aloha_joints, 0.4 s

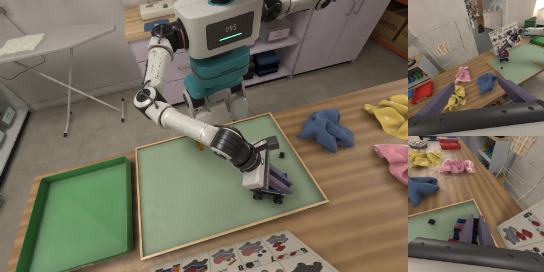R joints 79 31 -71 63 -86 56 -27, 702 -114 108, 43 55 -71, 79 -62 0, 14. L joints -11 81 82 121 -66 97 4, 334 368 409, 76 -34 -55, -48 -87 -13, 128. Torso joints 324. Base. Camera 815 -379 674, -57 18 -80, 41 91 -9
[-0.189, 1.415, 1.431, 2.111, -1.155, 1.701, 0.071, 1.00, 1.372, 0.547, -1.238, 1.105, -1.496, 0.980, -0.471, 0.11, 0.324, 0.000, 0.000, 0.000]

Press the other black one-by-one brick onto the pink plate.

[-0.189, 1.415, 1.431, 2.110, -1.154, 1.701, 0.071, 1.00, 1.375, 0.544, -1.240, 1.102, -1.497, 0.985, -0.469, 0.23, 0.324, 0.000, 0.000, 0.000]
